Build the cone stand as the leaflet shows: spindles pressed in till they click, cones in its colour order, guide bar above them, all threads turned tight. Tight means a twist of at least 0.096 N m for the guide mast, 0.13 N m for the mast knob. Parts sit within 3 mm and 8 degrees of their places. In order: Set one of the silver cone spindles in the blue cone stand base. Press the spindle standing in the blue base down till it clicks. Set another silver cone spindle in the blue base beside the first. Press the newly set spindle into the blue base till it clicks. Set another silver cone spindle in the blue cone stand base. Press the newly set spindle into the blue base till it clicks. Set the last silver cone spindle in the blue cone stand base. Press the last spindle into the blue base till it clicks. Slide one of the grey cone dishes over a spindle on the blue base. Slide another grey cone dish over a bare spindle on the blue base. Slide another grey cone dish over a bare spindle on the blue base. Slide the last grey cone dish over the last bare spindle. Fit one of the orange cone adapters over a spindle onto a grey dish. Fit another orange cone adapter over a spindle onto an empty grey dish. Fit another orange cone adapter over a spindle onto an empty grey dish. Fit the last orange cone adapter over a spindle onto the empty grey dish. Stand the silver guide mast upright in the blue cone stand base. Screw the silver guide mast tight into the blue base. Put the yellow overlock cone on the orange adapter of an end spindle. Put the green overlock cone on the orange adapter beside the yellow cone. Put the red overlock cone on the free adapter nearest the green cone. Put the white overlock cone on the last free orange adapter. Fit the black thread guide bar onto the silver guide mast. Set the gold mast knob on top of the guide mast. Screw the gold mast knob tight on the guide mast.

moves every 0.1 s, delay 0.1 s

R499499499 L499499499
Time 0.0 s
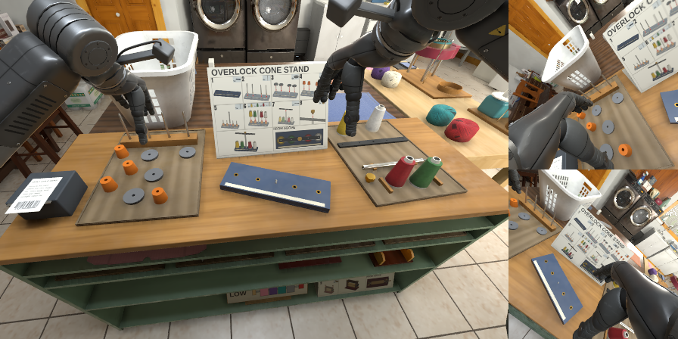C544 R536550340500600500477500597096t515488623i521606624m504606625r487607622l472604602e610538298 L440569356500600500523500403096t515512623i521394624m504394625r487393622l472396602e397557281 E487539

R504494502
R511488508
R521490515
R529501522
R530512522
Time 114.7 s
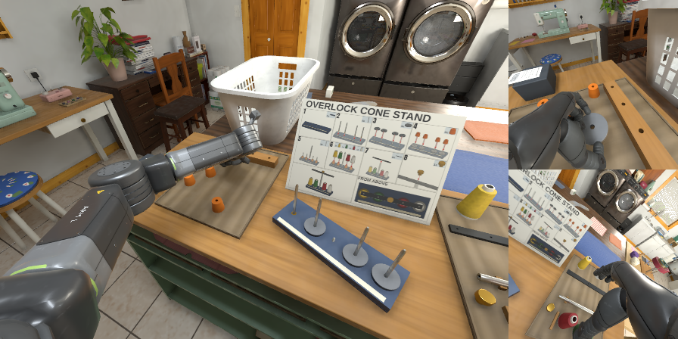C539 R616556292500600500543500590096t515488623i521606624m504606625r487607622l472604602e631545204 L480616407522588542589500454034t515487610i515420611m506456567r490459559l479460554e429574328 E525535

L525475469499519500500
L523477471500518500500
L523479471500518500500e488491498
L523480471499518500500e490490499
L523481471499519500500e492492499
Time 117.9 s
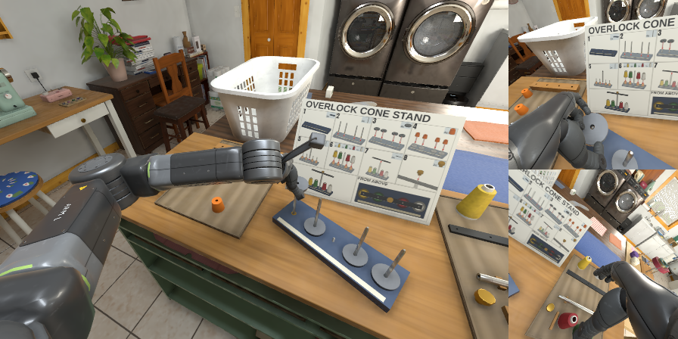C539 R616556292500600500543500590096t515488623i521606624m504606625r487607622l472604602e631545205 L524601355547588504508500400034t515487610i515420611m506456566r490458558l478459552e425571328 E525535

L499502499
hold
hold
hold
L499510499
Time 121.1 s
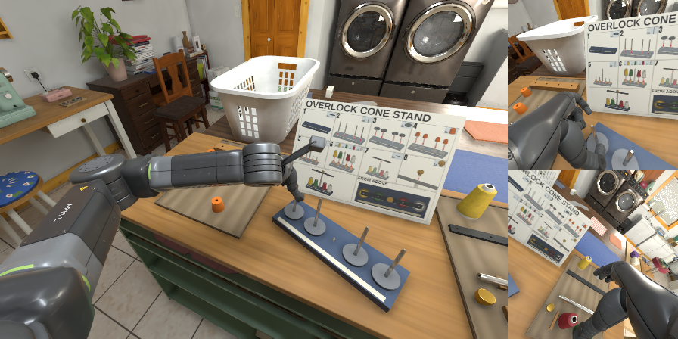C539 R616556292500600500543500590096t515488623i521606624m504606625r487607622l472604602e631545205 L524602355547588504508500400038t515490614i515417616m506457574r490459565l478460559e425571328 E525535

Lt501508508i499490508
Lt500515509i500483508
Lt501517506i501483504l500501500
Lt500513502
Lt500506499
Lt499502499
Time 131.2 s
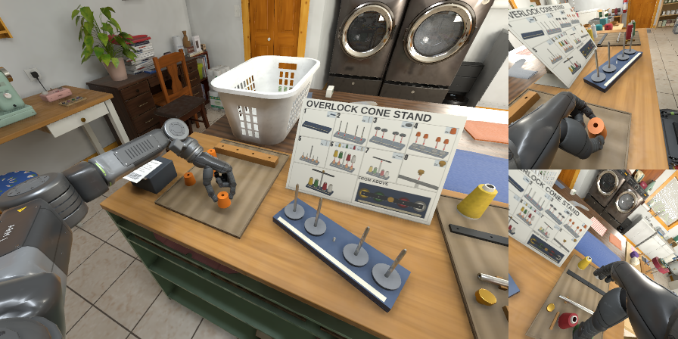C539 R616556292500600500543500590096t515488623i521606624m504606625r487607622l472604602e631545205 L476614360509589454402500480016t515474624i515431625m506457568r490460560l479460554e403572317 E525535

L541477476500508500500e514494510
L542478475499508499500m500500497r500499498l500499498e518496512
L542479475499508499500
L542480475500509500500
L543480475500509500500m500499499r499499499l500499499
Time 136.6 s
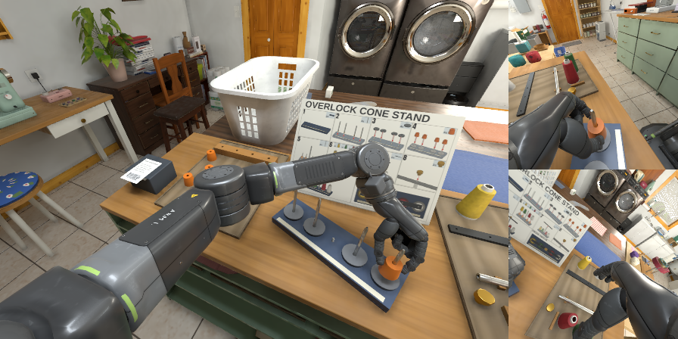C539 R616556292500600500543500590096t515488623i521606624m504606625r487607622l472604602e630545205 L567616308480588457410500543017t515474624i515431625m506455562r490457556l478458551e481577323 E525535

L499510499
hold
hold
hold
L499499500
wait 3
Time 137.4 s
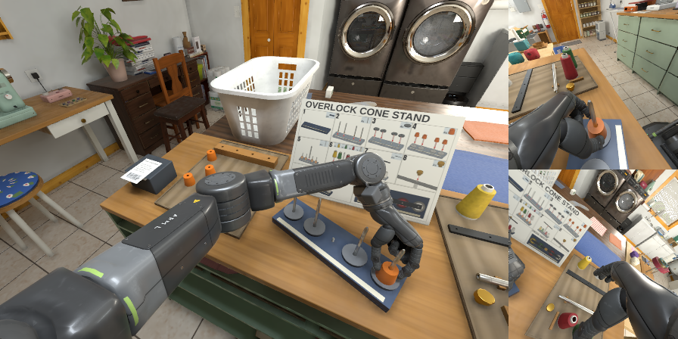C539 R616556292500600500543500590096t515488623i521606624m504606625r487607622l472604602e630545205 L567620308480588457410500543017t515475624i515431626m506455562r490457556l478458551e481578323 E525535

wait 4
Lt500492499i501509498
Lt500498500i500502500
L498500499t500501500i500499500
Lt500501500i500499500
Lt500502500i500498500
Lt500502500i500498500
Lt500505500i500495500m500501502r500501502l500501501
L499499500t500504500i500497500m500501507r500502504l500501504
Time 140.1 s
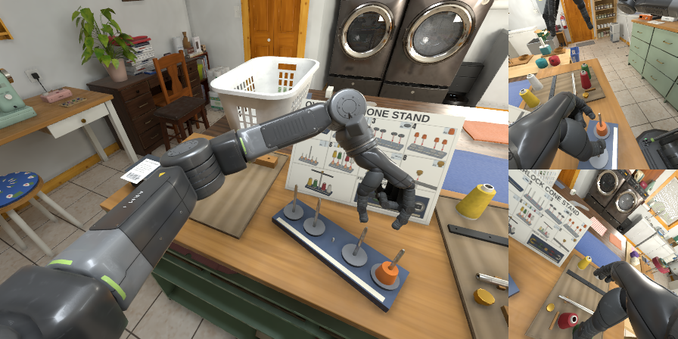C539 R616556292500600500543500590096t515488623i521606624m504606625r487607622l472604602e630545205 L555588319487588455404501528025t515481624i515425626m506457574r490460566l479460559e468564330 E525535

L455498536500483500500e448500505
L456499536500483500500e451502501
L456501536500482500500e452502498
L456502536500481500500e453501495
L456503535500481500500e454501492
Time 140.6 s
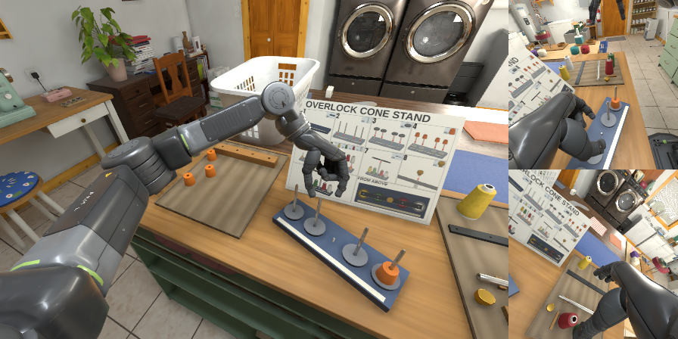C539 R616556292500600500543500590096t515488623i521606624m504606625r487607622l472604602e631545204 L530588340504588454400501493025t515481624i515425626m506457574r490460566l479460559e435564331 E525535

L457504534500481500500e459501491
L458505533500481501500e462500489
L459505533500481501500e466500488
L460505532500482500500e468499487
L460506531500481500500
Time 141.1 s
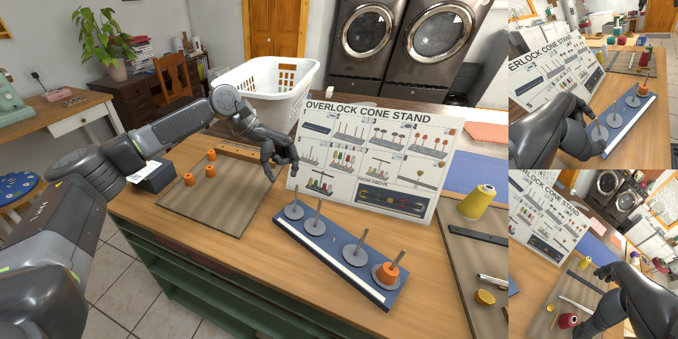C539 R616556292500600500543500590096t515488623i521606624m504606625r487607622l472604602e631545204 L510591358519588457409500459025t515481624i515425626m506457574r490460566l479460559e416565326 E525535

L460507532500481500500
L460508532500481500500
L459509532500481500500
L460509532500481500500
L459510533501481500500
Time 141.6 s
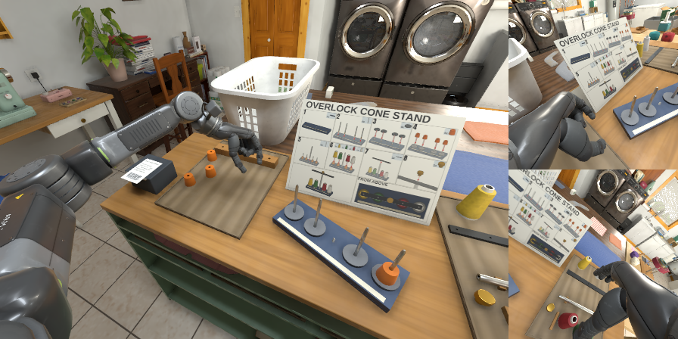C539 R616556292500600500543500590096t515488623i521606624m504606625r487607622l472604602e631545204 L489596375533588466428500431025t515481624i515425626m506457574r490460566l479460559e404565319 E525535

L458511534501481500500e485497490
L458512534500482500500
L458513533500482500500
L459516532500483501500
L459517532501484501500
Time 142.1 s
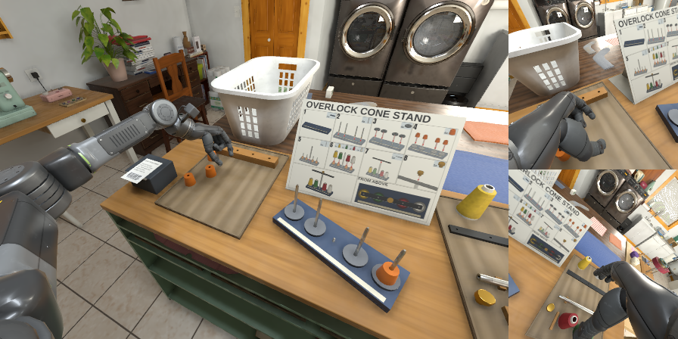C539 R616556292500600500543500590096t515488623i521606624m504606625r487607622l472604602e631545205 L468603394542588478454500411025t515481624i515425626m506457574r490460566l479460559e398565315 E525535

L462519530501486500500
L467520527500488500500
L476522520500490500500
L485520512501493501500
L493512505
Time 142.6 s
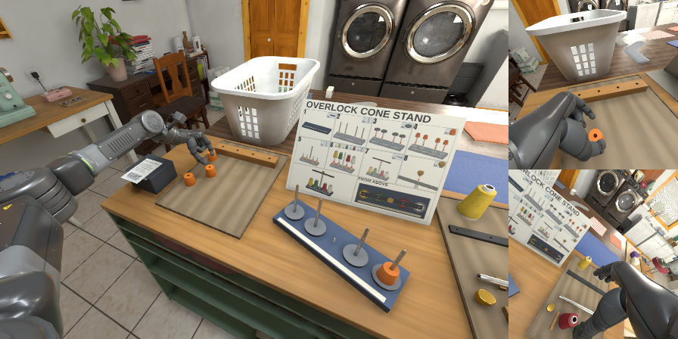C539 R616556292500600500543500590096t515488623i521606624m504606625r487607622l472604602e631545204 L453614407545588487473500404025t515481624i515425626m506457574r490460566l479460559e400569315 E525535

hold
L500498499500500500500
hold
hold
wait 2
L502498498
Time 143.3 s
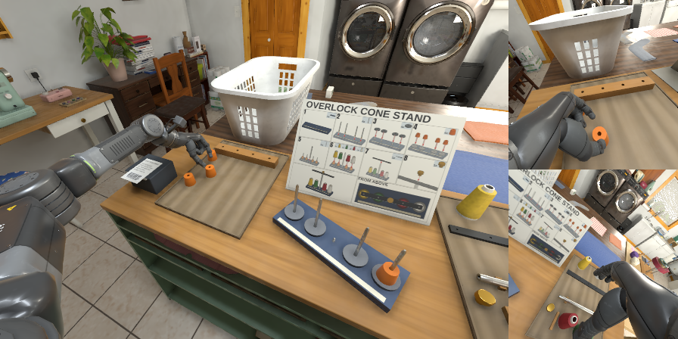C539 R616556292500600500543500590096t515488623i521606624m504606625r487607622l472604602e631545204 L452615407545588488473500404025t515481624i515425626m506457574r490460566l479460559e400569316 E525535

hold
hold
hold
L500507499e500499500
L501515499
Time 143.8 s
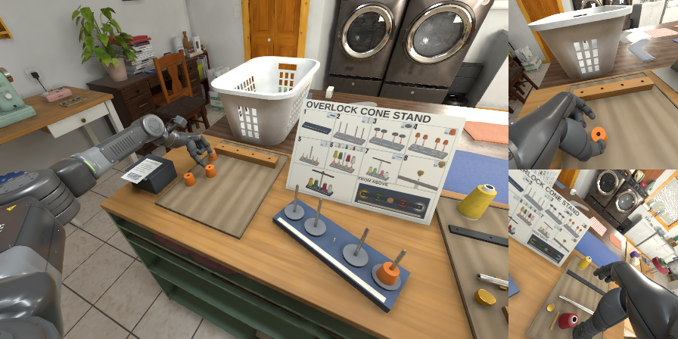C539 R616556292500600500543500590096t515488623i521606624m504606625r487607622l472604602e631545205 L453616407545588488473500404025t515481624i515425626m506457574r490460566l479460559e400569316 E525535

L501519499
L501517499
L500514499
L500510499
L500505499
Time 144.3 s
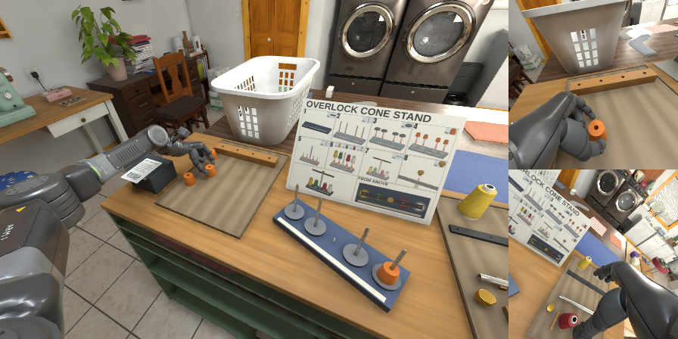C539 R616556292500600500543500590096t515488623i521606624m504606625r487607622l472604602e631545204 L453625407545588487473500404025t515481624i515425626m506457574r490460566l479460559e402572316 E525535

L500501499
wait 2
Lt500497500i500504500
Lt500495500i500506500
Lt500495500i500506500
Lt500496500i500507500
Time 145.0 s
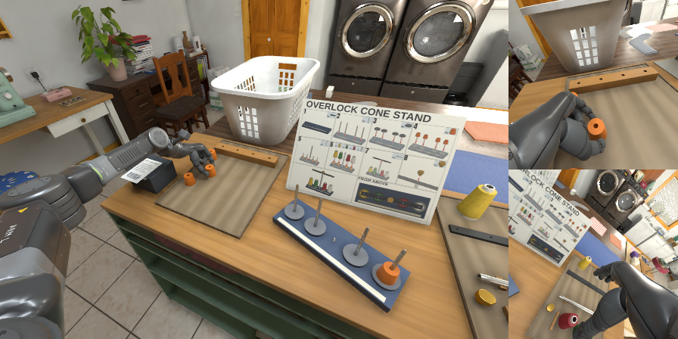C539 R616556292500600500543500590096t515488623i521606624m504606625r487607622l472604602e631545204 L453625407545588488473500404020t515478624i515429626m506457574r490460566l479460559e402573316 E525535

Lt500500499i500503500
Lt500495499i500506498r500500499
Lt501490498i501509497m500500497r500500497l500500498
Lt501487498i501511497
L500496498m500500497r500500497l500500497
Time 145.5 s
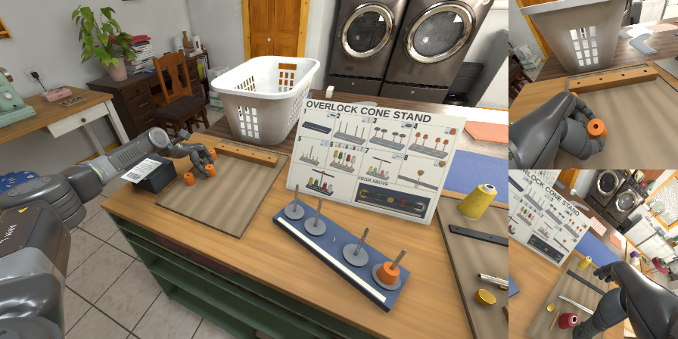C539 R616556292500600500543500590096t515488623i521606624m504606625r487607622l472604602e631545204 L453625407545588488473500404017t515477624i515432625m506457572r490460564l479460558e402573316 E525535

L501486496m500500497r500500497
L504474492i502511497m500500497r500500497l501499498
L513468481m500500497r500500497l501499498
L521468469500501500500
L526471462500502500500m500500497r500499497l500500498
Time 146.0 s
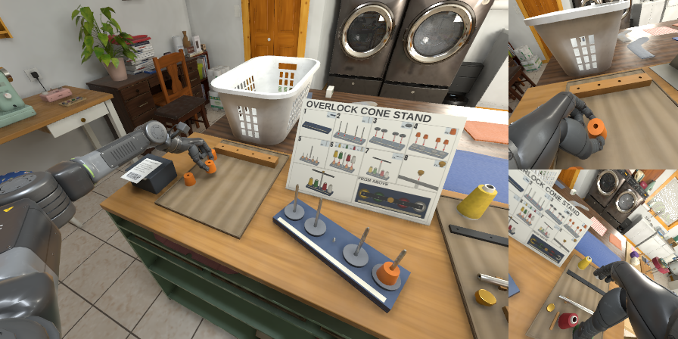C539 R616556292500600500543500590096t515488623i521606624m504606625r487607622l472604602e631545204 L457616401545589488473500404017t515476624i515432625m507456568r490460560l479459555e395567312 E525535

L528475459500502499500
L530479459500502499500m500500497r500499498l500500498
L531482459499502500500
L533483459499503500500
L534484460m500499499r499499499l500499499e496492497
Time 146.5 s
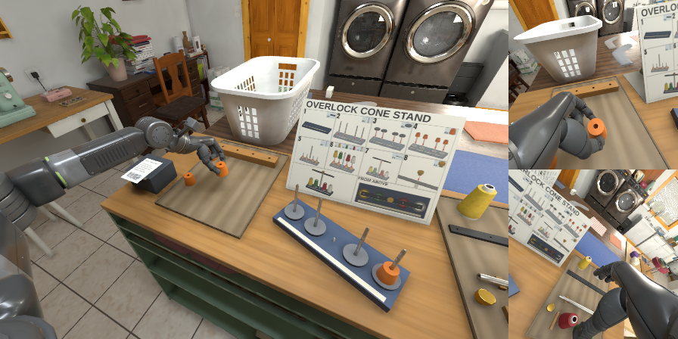C539 R616556292500600500543500590096t515488623i521606624m504606625r487607622l472604602e631545205 L472605381544589486470500404017t515476624i515432625m507456564r490459557l479459552e389563306 E525535

L534485461500502500500
L536486461500503500500
L538487462
L538487463499503500500
L539488465
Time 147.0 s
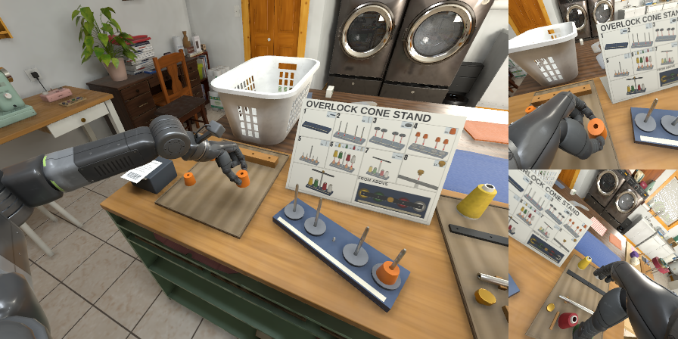C539 R616556292500600500543500590096t515488623i521606624m504606625r487607622l472604602e631545205 L490597361544589485467500406017t515476624i515432625m507455563r490458556l478458551e391561309 E525535

L541489466500503500500
L542490467500503499500
L542490468500503499500
L543490469e537500524
L544491470500502500500e541498524
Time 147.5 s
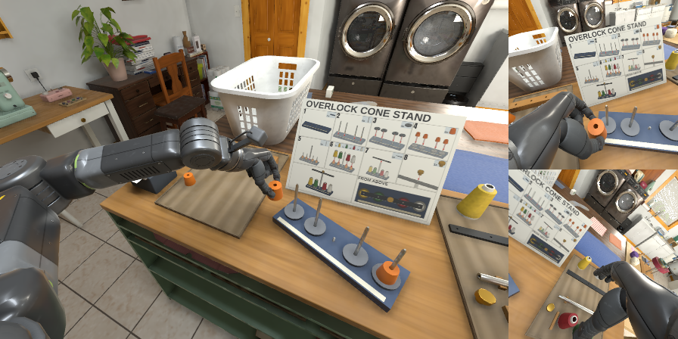C539 R616556292500600500543500590096t515488623i521606624m504606625r487607622l472604602e631545205 L512592344544588483462500407017t515476624i515432625m507455563r490458556l478458551e406563320 E525535

L546492471500502500500e546499524
L547493472500502500500e550501522
L547494474500502500500e553500518
L546494475500502500500e553499514
L545496477e551499511
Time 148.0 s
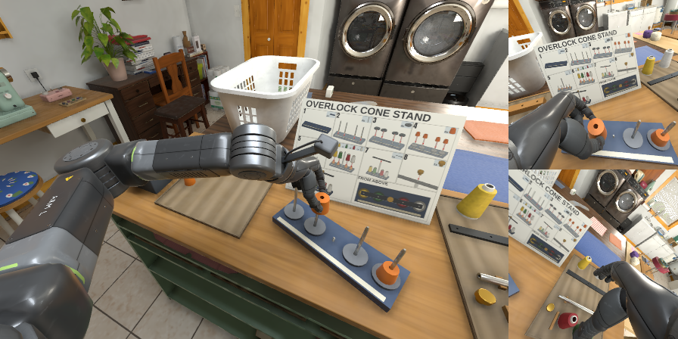C539 R616556292500600500543500590096t515488623i521606624m504606625r487607622l472604602e631545205 L536589330543588481459500409017t515476624i515432625m507455563r490458556l478458551e432563331 E525535

L542499478500501500500e549500507
L534501483e540501503
L524504488500501499500e528503500
L512503493500501499500
L503501497
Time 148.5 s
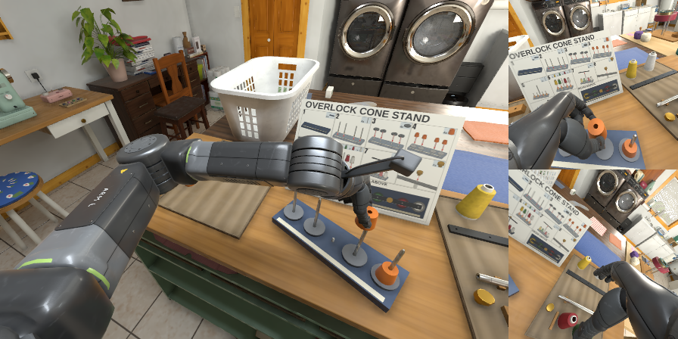C539 R616556292500600500543500590096t515488623i521606624m504606625r487607622l472604602e630545205 L554590321542588480457500410017t515476624i515432625m507455563r490458556l478458551e449564333 E525535

hold
hold
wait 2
L498499500
hold
L498499500
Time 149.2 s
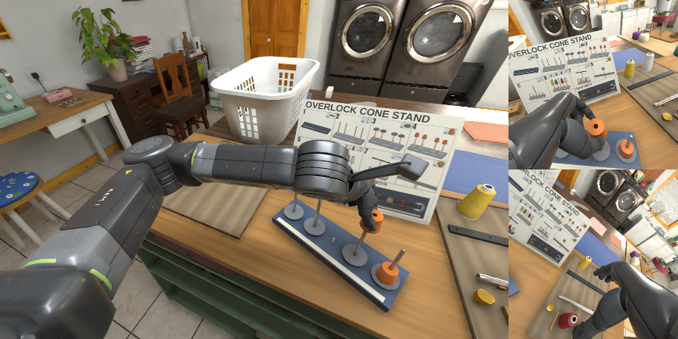C539 R616556292500600500543500590096t515488623i521606624m504606625r487607622l472604602e631545205 L555591321543588480457500410017t515476624i515432625m507455563r490458556l478458551e449564333 E525535

L498499500
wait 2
L498500500
L498501500
L498503500
L498504500
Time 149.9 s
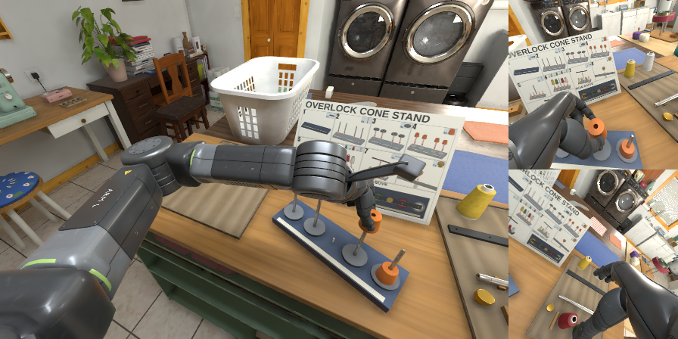C539 R616556292500600500543500590096t515488623i521606624m504606625r487607622l472604602e631545205 L555591321543588480457500410017t515476624i515432625m507455563r490458556l478458551e449564333 E525535

L498504500t502488497i501510498r500499499
L499504500
L499504500
L499504499
L498503499
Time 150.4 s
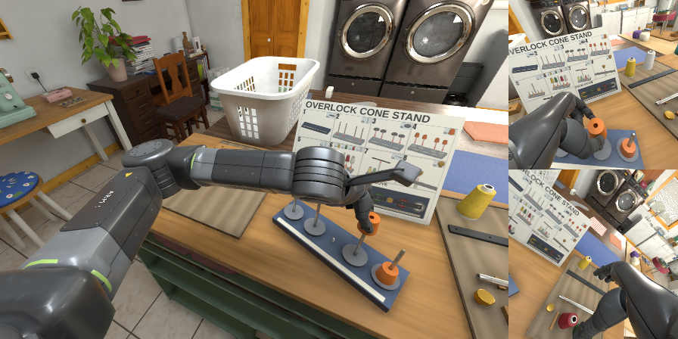C539 R616556292500600500543500590096t515488623i521606624m504606625r487607622l472604602e631545205 L554594321542588480457500410017t516475624i515431626m507455563r490457556l478458551e449566332 E525535

L499503499
L499502500
L499501500
hold
hold
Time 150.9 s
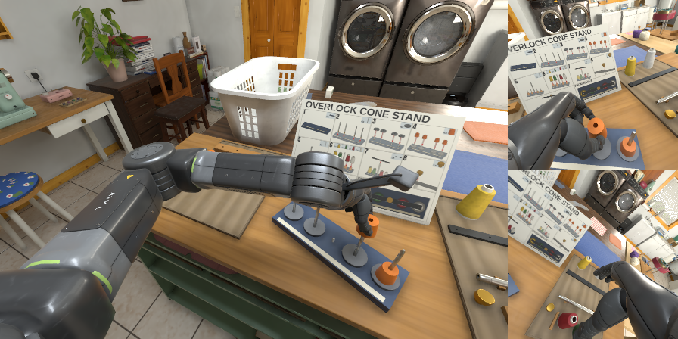C539 R616556292500600500543500590096t515488623i521606624m504606625r487607622l472604602e631545205 L554596321542588480457500410017t516475624i515431626m507455563r490457556l478458551e448567332 E525535

hold
L499512500
L499527500t500490498i502512497
L498537500e497519497
L498536500
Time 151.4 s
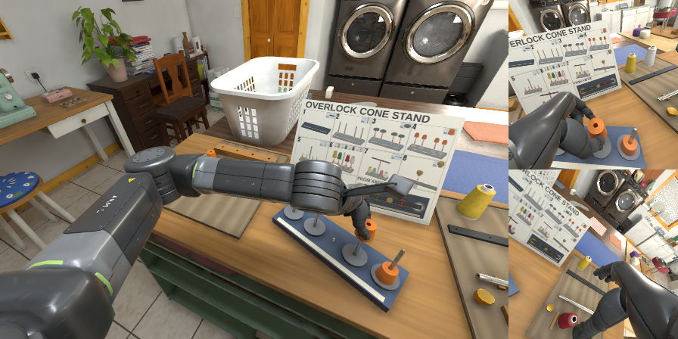C539 R616556292500600500543500590096t515488623i521606624m504606625r487607622l472604602e631545205 L554603321542588480457500410017t515475624i515432625m507455563r490457556l478458551e448572332 E525535

L498532499
L499527499
L499522499
L499517499
L499509499
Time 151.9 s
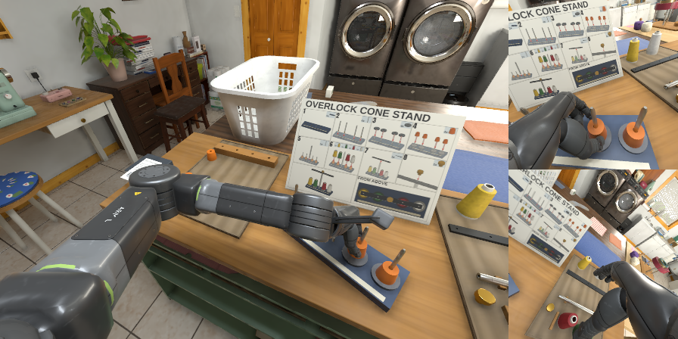C539 R616556292500600500543500590096t515488623i521606624m504606625r487607622l472604602e631545205 L554617321542588480457500410017t515476624i515432625m507455563r490457556l478458551e446579330 E525535

L499503499
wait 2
Lt500494499i500506499
Lt500499500i500500501
Lt500501500i500499500
Lt500502500i500499500
Lt500502500i500498499
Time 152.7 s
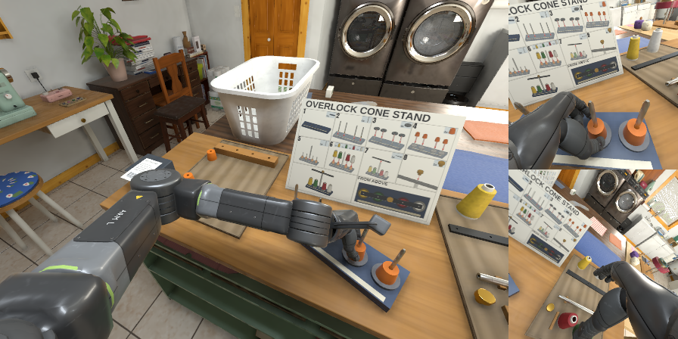C539 R616556292500600500543500590096t515488623i521606624m504606625r487607622l472604602e631545205 L554620321543588480457500410019t515477624i515430626m507455563r490457556l478458551e446581329 E525535

Lt500503500i500498500
Lt500504500i500495500m500501504r500501504l500502502
Lt500503500i500496500m500500506l501503503
Lm500500506r500502507l501502505
Lm500500506
